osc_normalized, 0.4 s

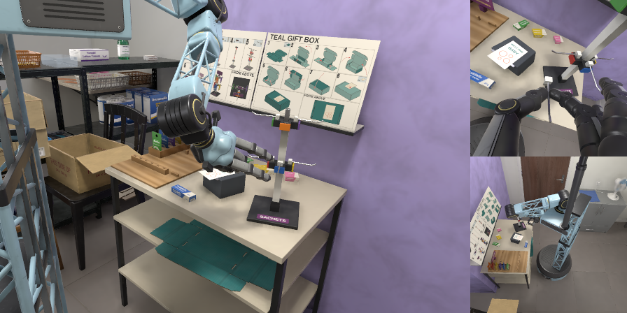R 451 49 189, 63 38 -67, 68 -69 25, 0, tips 0 -13 176, 30 101 173, 0 10 178, -30 100 174. Base. Camera 111 -694 552, 39 84 -37, 92 -39 7

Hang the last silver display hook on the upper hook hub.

[0.351, -0.319, 0.452, 0.003, -0.005, 0.115, 1.00, 0.000, 0.000, 0.000, 0.000, 0.000, 0.000, 0.000, 0.000, 0.000, 0.000, 0.000, 0.000, 0.000, 0.000, 0.000]
